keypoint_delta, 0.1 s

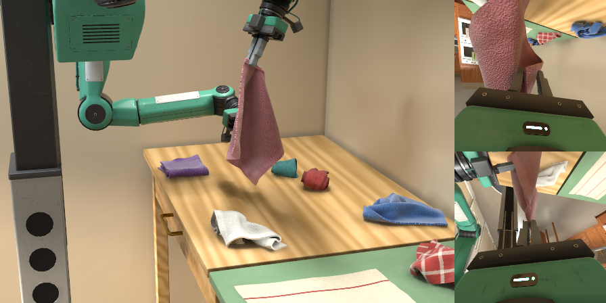R 63 291 1714, -38 86 -33, 64 -1 -77, 5. L 94 496 1752, 51 25 -82, 85 0 52, 29. Base. Camera 846, 0 30 95, 100 0 0

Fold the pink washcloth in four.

R500500500500500500500500500 L500501501495500497504500502 B500500500
